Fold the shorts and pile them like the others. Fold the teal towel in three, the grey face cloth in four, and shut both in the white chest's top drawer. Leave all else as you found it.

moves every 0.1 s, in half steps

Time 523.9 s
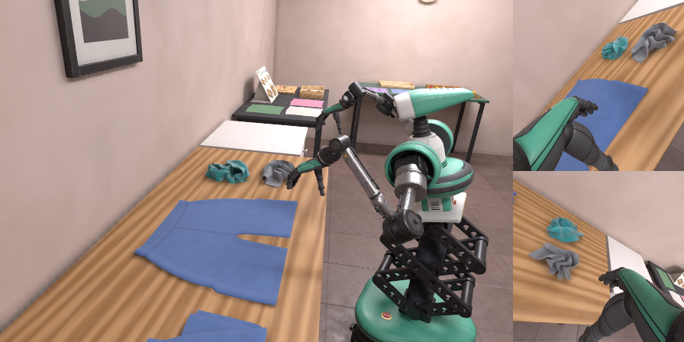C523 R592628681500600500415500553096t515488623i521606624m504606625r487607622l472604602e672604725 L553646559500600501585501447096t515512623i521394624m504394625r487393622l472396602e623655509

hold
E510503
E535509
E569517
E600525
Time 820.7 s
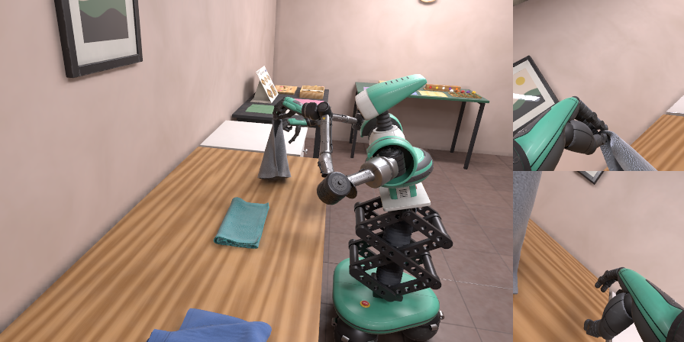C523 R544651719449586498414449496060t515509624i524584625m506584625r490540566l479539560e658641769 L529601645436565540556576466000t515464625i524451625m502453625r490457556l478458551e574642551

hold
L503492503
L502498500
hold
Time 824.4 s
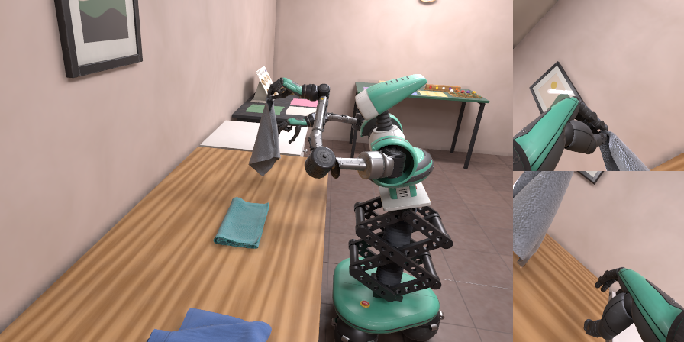C523 R544651719449586498414449496060t515509624i524584625m506584625r490540566l479539560e658641769 L521582653419557516556582489000t514464625i524451625m502453625r490457556l478458551e565627574

L489486506500488502500
hold
hold
hold
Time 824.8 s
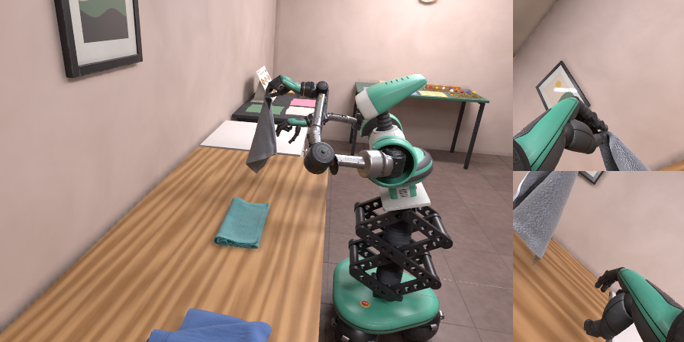C523 R544651719449586498414449496060t515509624i524584625m506584625r490540566l479539560e658641769 L519581653418556512556583492000t514464625i524451625m502453625r490457556l478458551e564625577

hold
hold
hold
hold
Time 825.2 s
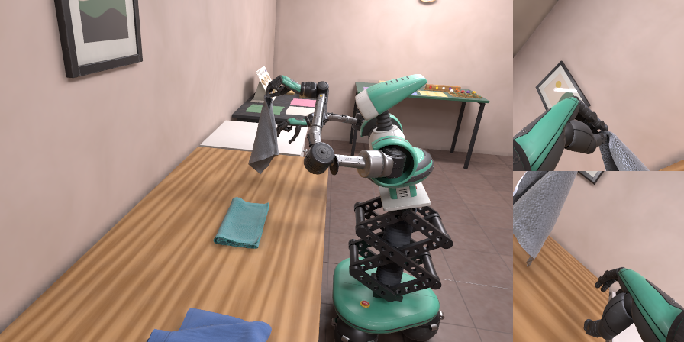C523 R544651719449586498414449496060t515509624i524584625m506584625r490540566l479539560e658641769 L519581653418556512556583492000t514464625i524451625m502453625r490457556l478458551e564625577

hold
hold
hold
hold
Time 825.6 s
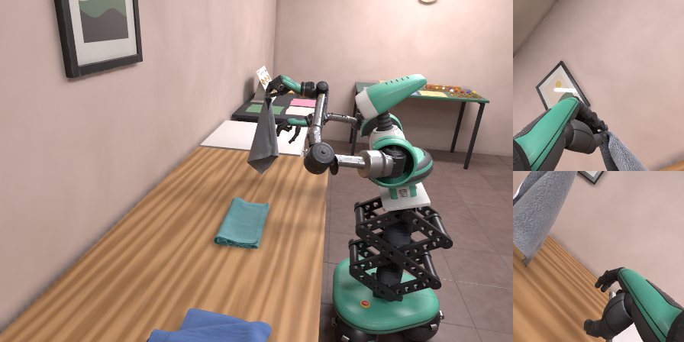C523 R544651719449586498414449496060t515509624i524584625m506584625r490540566l479539560e658641769 L519581653418556512556583492000t514464625i524451625m502453625r490457556l478458551e564625577

hold
hold
hold
hold
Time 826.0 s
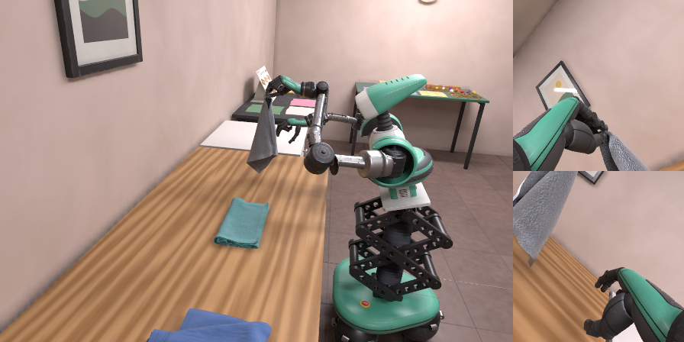C523 R544651719449586498414449496060t515509624i524584625m506584625r490540566l479539560e658641769 L519581653418556512556583492000t514464625i524451625m502453625r490457556l478458551e564625577

hold
hold
hold
hold
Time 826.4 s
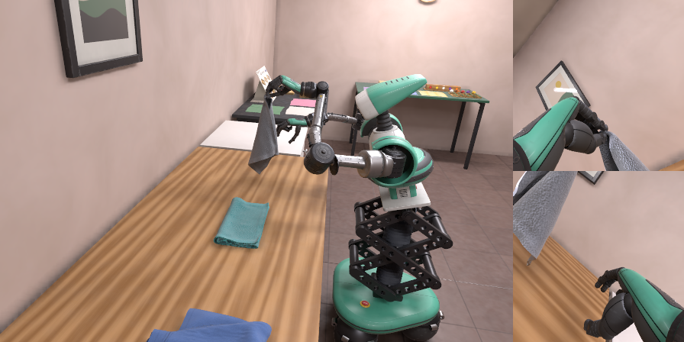C523 R544651719449586498414449496060t515509624i524584625m506584625r490540566l479539560e658641769 L519581653418556512556583492000t514464625i524451625m502453625r490457556l478458551e564625577

hold
hold
hold
hold
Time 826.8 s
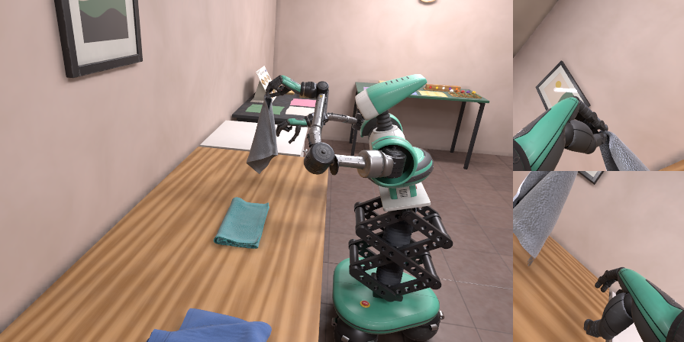C523 R544651719449586498414449496060t515509624i524584625m506584625r490540566l479539560e658641769 L519581653418556512556583492000t514464625i524451625m502453625r490457556l478458551e564625577

hold
hold
hold
hold
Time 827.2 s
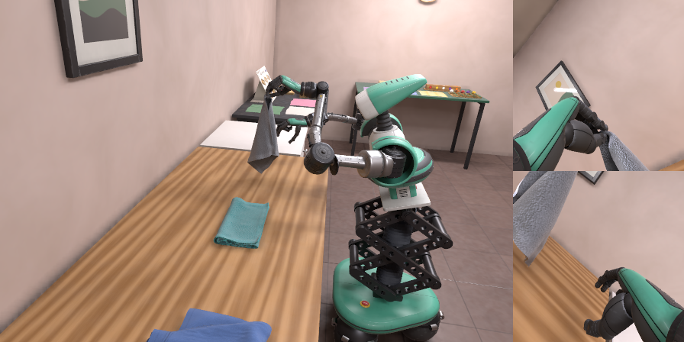C523 R544651719449586498414449496060t515509624i524584625m506584625r490540566l479539560e658641769 L519581653418556512556583492000t514464625i524451625m502453625r490457556l478458551e564625577

hold
hold
hold
hold
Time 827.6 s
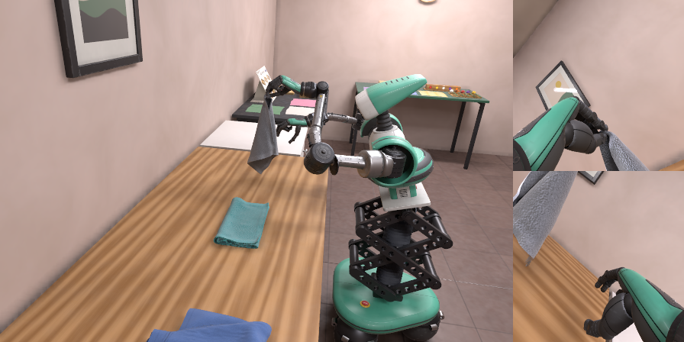C523 R544651719449586498414449496060t515509624i524584625m506584625r490540566l479539560e658641769 L519581653418556512556583492000t514464625i524451625m502453625r490457556l478458551e564625577

hold
hold
hold
hold
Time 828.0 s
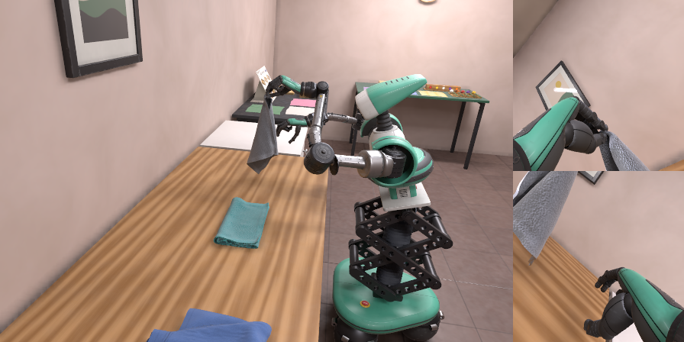C523 R544651719449586498414449496060t515509624i524584625m506584625r490540566l479539560e658641769 L519581653418556512556583492000t514464625i524451625m502453625r490457556l478458551e564625577

hold
hold
hold
hold
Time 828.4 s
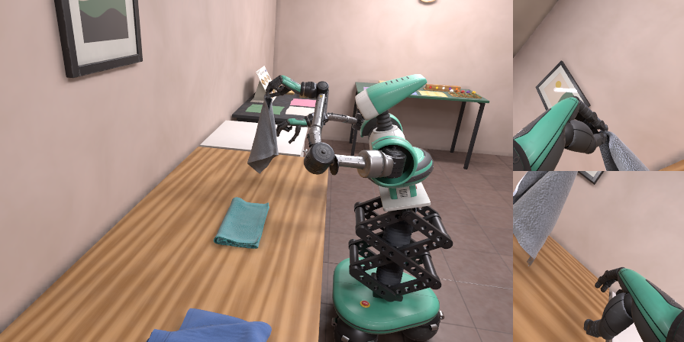C523 R544651719449586498414449496060t515509624i524584625m506584625r490540566l479539560e658641769 L519581653418556512556583492000t514464625i524451625m502453625r490457556l478458551e564625577

hold
hold
hold
hold
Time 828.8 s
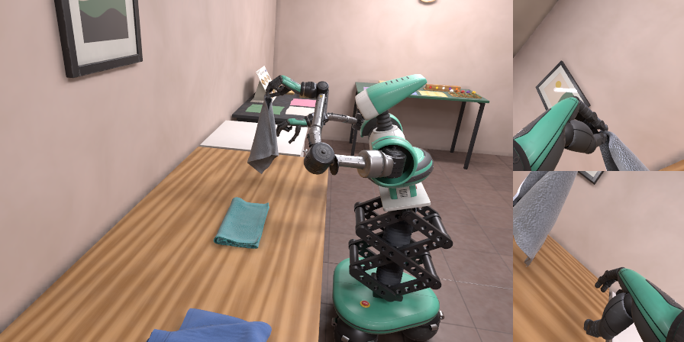C523 R544651719449586498414449496060t515509624i524584625m506584625r490540566l479539560e658641769 L519581653418556512556583492000t514464625i524451625m502453625r490457556l478458551e564625577

hold
hold
hold
hold
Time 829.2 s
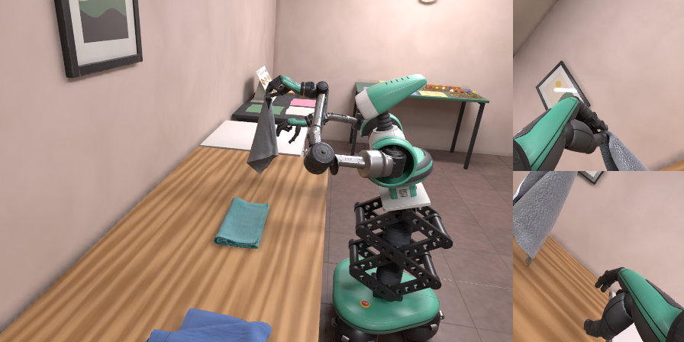C523 R544651719449586498414449496060t515509624i524584625m506584625r490540566l479539560e658641769 L519581653418556512556583492000t514464625i524451625m502453625r490457556l478458551e564625577

hold
hold
hold
hold
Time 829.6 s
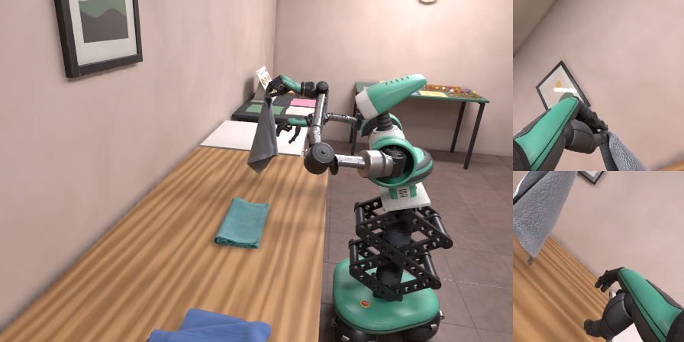C523 R544651719449586498414449496060t515509624i524584625m506584625r490540566l479539560e658641769 L519581653418556512556583492000t514464625i524451625m502453625r490457556l478458551e564625577

hold
hold
hold
hold
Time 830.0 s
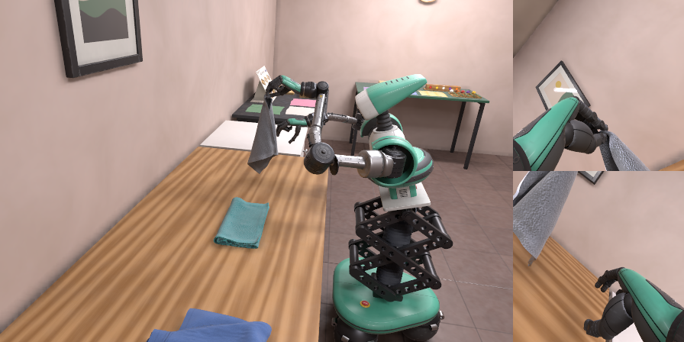C523 R544651719449586498414449496060t515509624i524584625m506584625r490540566l479539560e658641769 L519581653418556512556583492000t514464625i524451625m502453625r490457556l478458551e564625577

hold
hold
hold
hold
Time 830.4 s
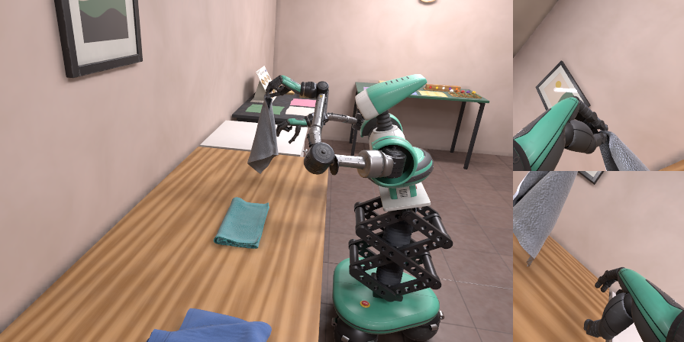C523 R544651719449586498414449496060t515509624i524584625m506584625r490540566l479539560e658641769 L519581653418556512556583492000t514464625i524451625m502453625r490457556l478458551e564625577

hold
hold
hold
hold
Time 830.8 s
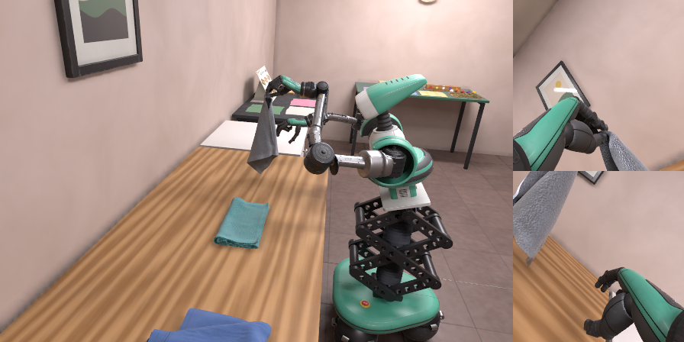C523 R544651719449586498414449496060t515509624i524584625m506584625r490540566l479539560e658641769 L519581653418556512556583492000t514464625i524451625m502453625r490457556l478458551e564625577

hold
L506498509500504500500
L512498516500510498500
L513500524499512496500
L513500524499512496500
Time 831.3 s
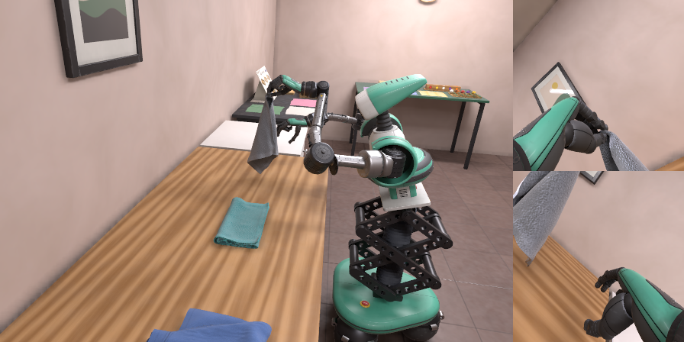C523 R544651719449586498414449496060t515509624i524584625m506584625r490540566l479539560e658641769 L521581656420557516556582489000t514464625i525451625m502453625r490457556l478458551e564625578

L514500526500514498500
L513498524500514498500
L513500524499514496500
L514500526499514496500e499498506
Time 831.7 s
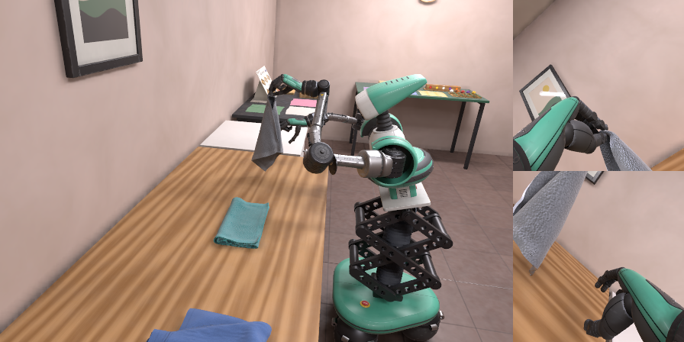C523 R544651719449586498414449496060t515509624i524584625m506584625r490540566l479539560e658641769 L523581661423559523557581483000t515463625i525450625m502453625r490457556l478458551e564625580

L514502528499516496500e499500506
L514502528499516496500e499500506
L514504528499514496500
L515506530499512496500
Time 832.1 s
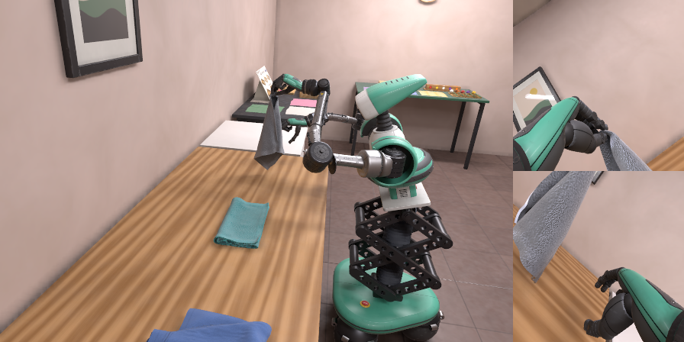C523 R544651719449586498414449496060t515509624i524584625m506584625r490540566l479539560e658641769 L526581667427562530557579477000t515463625i525450625m502453625r490457556l478458551e563625581

L517510533499512496500
L517514533499512496500
L511518524497512497500
L505522513497510497500
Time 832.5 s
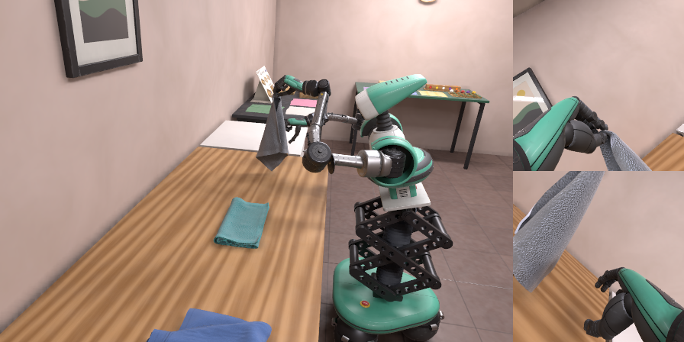C523 R544651719449586498414449496060t515509624i524584625m506584625r490540566l479539560e658641769 L529584674432564535557577471000t515463625i525450625m502453625r490457556l478458551e563627584

L498526502499506496500
L493532495499502496500
L486530491497500497500
L481526488497500497500
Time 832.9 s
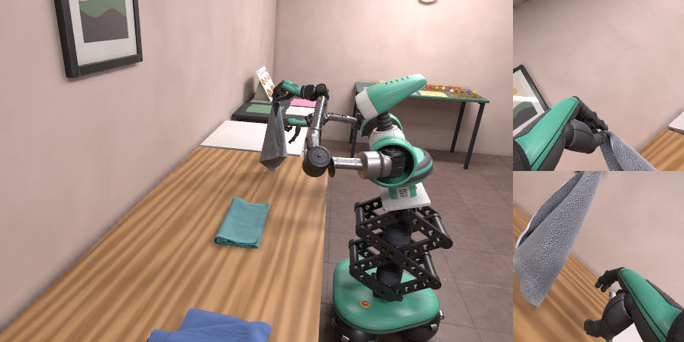C523 R544651719449586498414449496060t515509624i524584625m506584625r490540566l479539560e658641769 L528590673434566536558575469000t515463625i525450625m502453625r490457556l478458551e563631582

L478518484499500496500
L475514481499500496500
L471512478e503506475
L468512476498500498500
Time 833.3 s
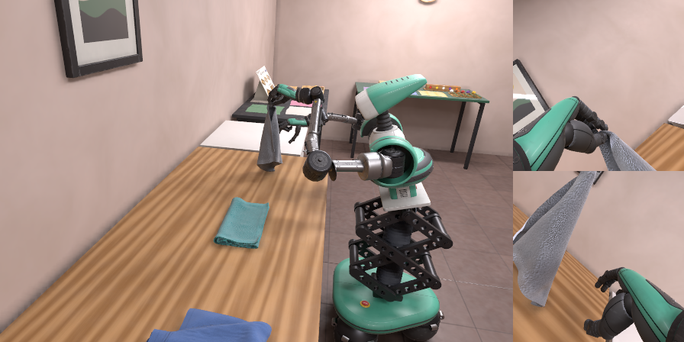C523 R544651719449586498414449496060t515509624i524584625m506584625r490540566l479539560e658641769 L523594670436568535560573468000t515463625i525450625m502453625r490457556l478458551e564633578

L468512476
L469510478500500498500
L471512478
L473516479500500498500
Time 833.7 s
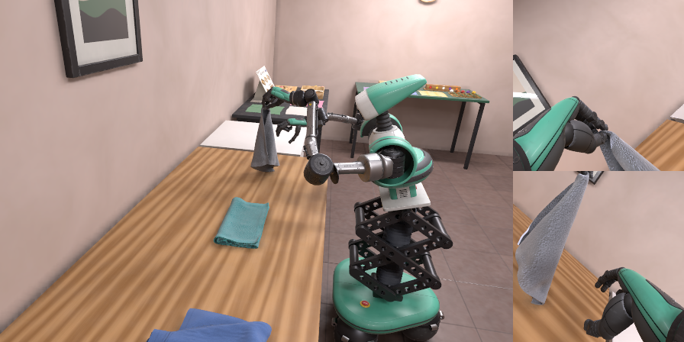C523 R544651719449586498414449496060t515509624i524584625m506584625r490540566l479539560e657641769 L517597665436569535561573467000t515463625i525450625m502453625r490457556l478458551e564635574

L475518481
L476518483498498498500
L476518485
L478520484500498498500
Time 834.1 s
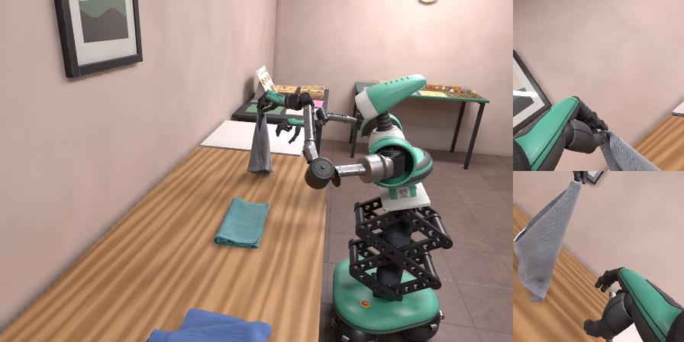C523 R544651719449586498414449496060t515509624i524584625m506584625r490540566l479539560e657641769 L511600662437570533562571467000t515463625i525450625m502453625r490457556l478458551e565638571

L478520484
L481520486500498498500
L481520486
L481520486
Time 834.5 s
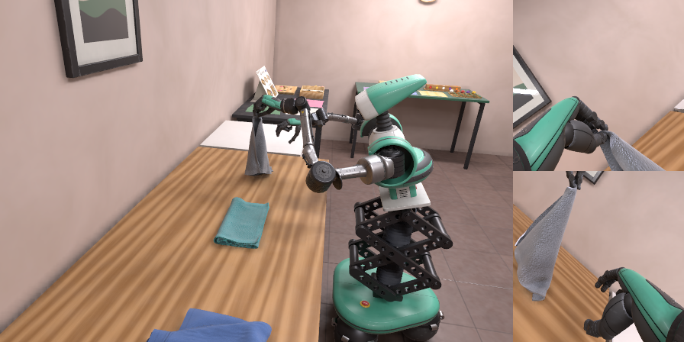C523 R544651719449586498414449496060t515509624i524584625m506584625r490540566l479539560e657641769 L507605659437571533563571468000t515464625i525450625m502453625r490457556l478458551e566640568

L481522488
L483520487500498500500
L483522487500498498500
L485520489
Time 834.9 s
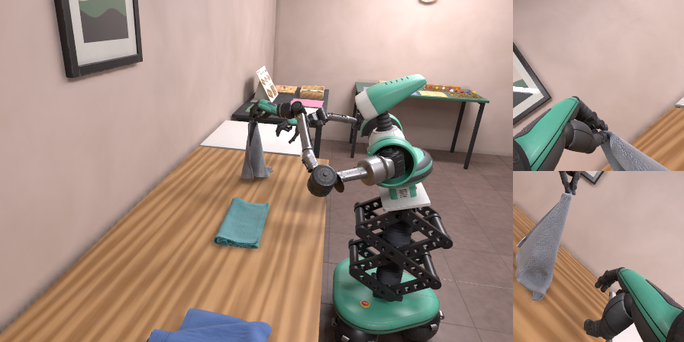C523 R544651719449586498414449496060t515509624i524584625m506584625r490540566l479539560e657641769 L503609656437571532564570468000t515464625i525450625m502453625r490457556l478458551e567643566

L486520491
L488518490498498500500
L492510493
hold
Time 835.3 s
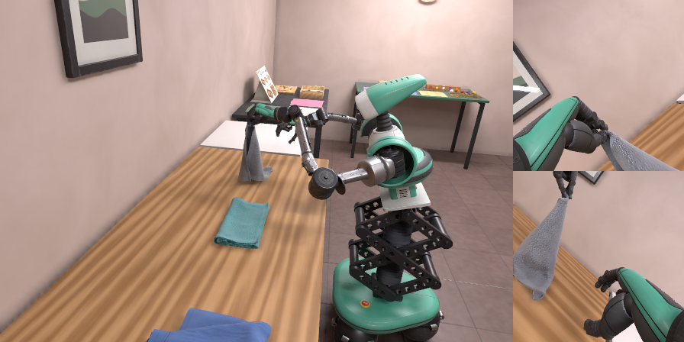C523 R544651719449586498414449496060t515509624i524584625m506584625r490540566l479539560e657641769 L501613655437571531564570468000t515464625i525450625m502453625r490457556l478458551e568645565

L500500500
hold
hold
hold
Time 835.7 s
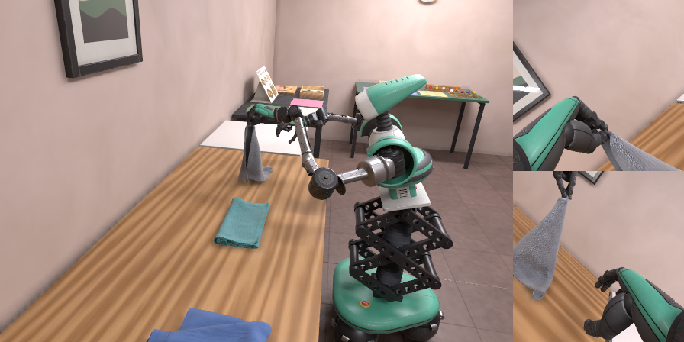C523 R544651719449586498414449496060t515509624i524584625m506584625r490540566l479539560e657641769 L501613655437571531564570468000t515464625i525450625m502453625r490457556l478458551e568645565

hold
hold
hold
hold
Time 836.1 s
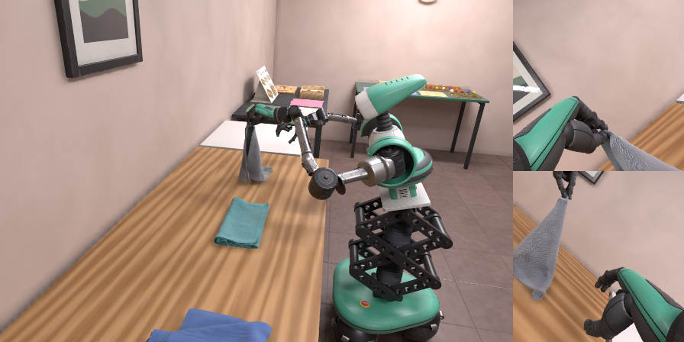C523 R544651719449586498414449496060t515509624i524584625m506584625r490540566l479539560e657641769 L501613655437571531564570468000t515464625i525450625m502453625r490457556l478458551e568645565

hold
hold
hold
hold
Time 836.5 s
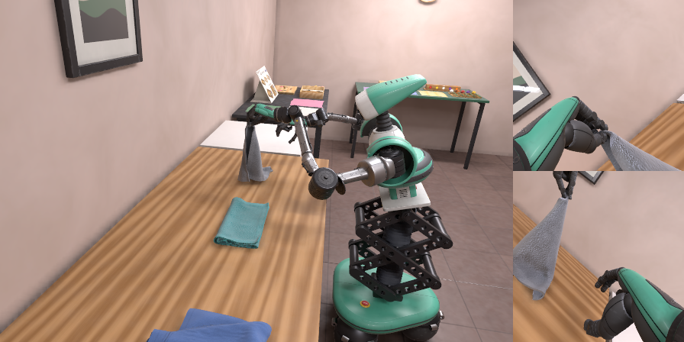C523 R544651719449586498414449496060t515509624i524584625m506584625r490540566l479539560e657641769 L501613655437571531564570468000t515464625i525450625m502453625r490457556l478458551e568645565

hold
hold
hold
hold
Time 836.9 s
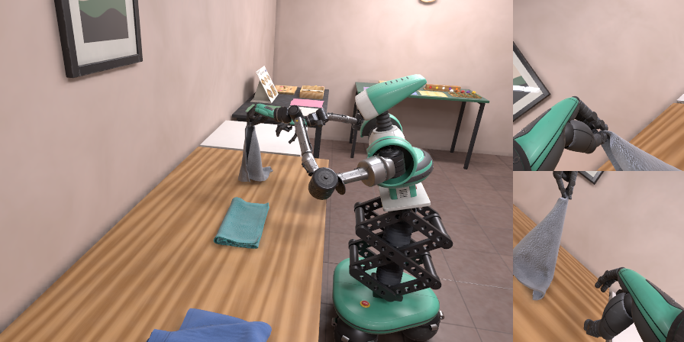C523 R544651719449586498414449496060t515509624i524584625m506584625r490540566l479539560e657641769 L501613655437571531564570468000t515464625i525450625m502453625r490457556l478458551e568645565

hold
hold
hold
B504500500
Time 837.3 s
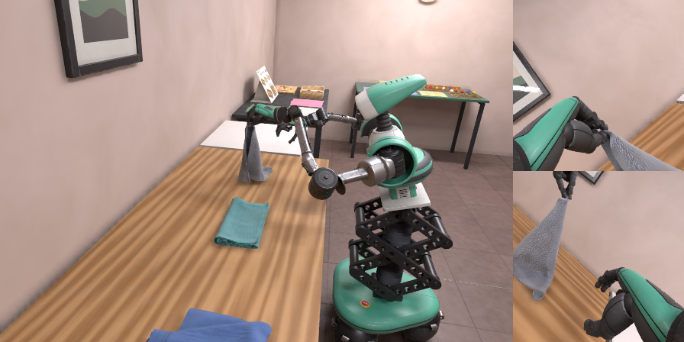C523 R544651719449586498414449496060t515509624i524584625m506584625r490540566l479539560e657641769 L501613655437571531564570468000t515464625i525450625m502453625r490457556l478458551e568645565

B511501500
B520502500
B527503500
B532503500
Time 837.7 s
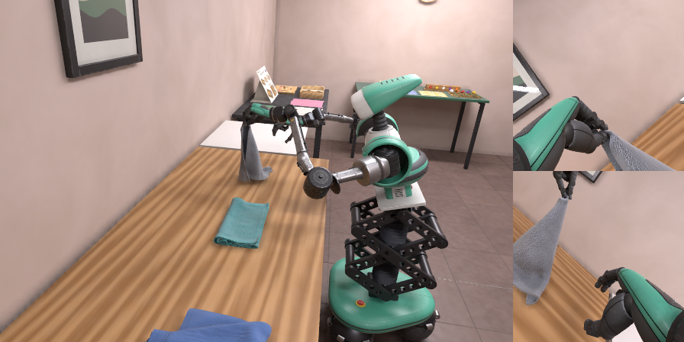C523 R538651720449586498414449496060t515509624i524584625m506584625r490540566l479539560e651641770 L494613655437571531564570468000t515464625i525450625m502453625r490457556l478458551e561645566

B532503500
B529503500
B522503500
B514502500
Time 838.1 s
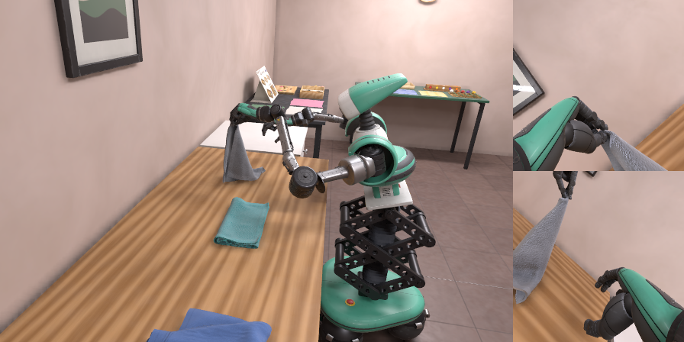C523 R525652721450586498414450496060t515509624i524584625m506584625r490540566l479539560e639641771 L482613657437572531564570468000t515464625i525450625m502453625r490457556l478458551e549645567

hold
hold
hold
hold
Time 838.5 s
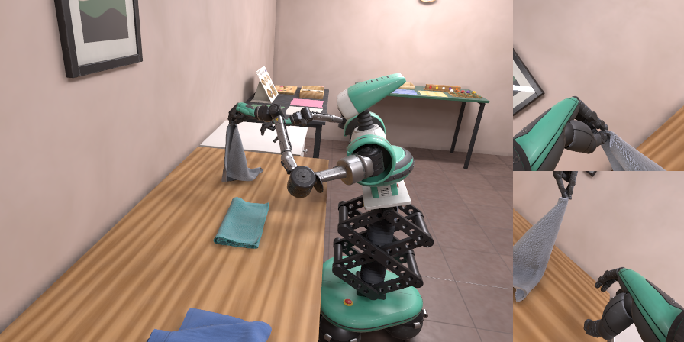C523 R524651721449586498414449496060t515509624i524584625m506584625r490540566l479539560e638641771 L481613657437571531564570468000t515464625i525450625m502453625r490457556l478458551e548645567

hold
hold
hold
hold
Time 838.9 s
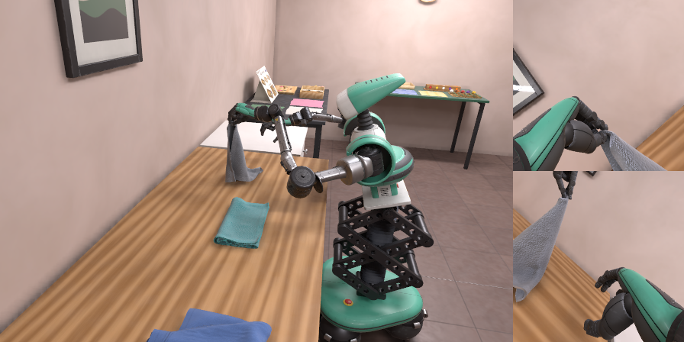C523 R524651721449586498414449496060t515509624i524584625m506584625r490540566l479539560e638641771 L481613657437572531564570468000t515464625i525450625m502453625r490457556l478458551e548645567

hold
hold
hold
L493506495
